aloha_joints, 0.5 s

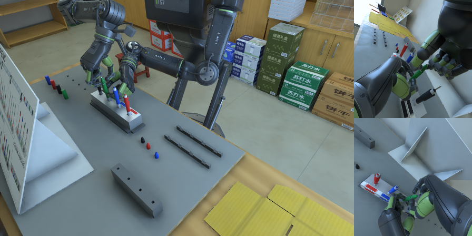R joints 75 15 -78 99 42 -99 84, 507 -4 942, -4 0 -100, 99 -16 -4, 8, tips 17 29 106, 18 60 108, 7 45 63, -10 43 56, -22 42 51. L joints 28 3 -65 99 -46 -97 150, 510 -4 898, 88 -27 -39, -30 -96 0, 1, tips 18 -35 107, 19 -56 108, 6 -46 62, -10 -43 56, -22 -42 50. Torso joints 411. Base. Camera 917 565 1361, -62 -42 -66, -54 84 -3
[0.482, 0.048, -1.126, 1.724, -0.805, -1.696, 2.619, 0.01, 0.018, -0.035, 0.107, 0.019, -0.056, 0.108, 0.006, -0.046, 0.062, -0.010, -0.043, 0.056, -0.022, -0.042, 0.050, 1.315, 0.269, -1.354, 1.725, 0.734, -1.719, 1.463, 0.08, 0.017, 0.029, 0.106, 0.018, 0.060, 0.108, 0.007, 0.045, 0.063, -0.010, 0.043, 0.056, -0.022, 0.042, 0.051, 0.411, 0.000, 0.000, 0.000]

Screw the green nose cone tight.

[0.482, 0.047, -1.126, 1.722, -0.804, -1.696, 2.619, 0.00, 0.020, -0.043, 0.103, 0.021, -0.048, 0.103, 0.006, -0.045, 0.063, -0.011, -0.043, 0.056, -0.022, -0.042, 0.050, 1.304, 0.430, -1.326, 1.763, 0.914, -1.322, 0.859, 0.08, 0.017, 0.031, 0.107, 0.018, 0.063, 0.108, 0.006, 0.044, 0.072, -0.010, 0.040, 0.064, -0.021, 0.039, 0.058, 0.411, 0.000, 0.000, 0.000]
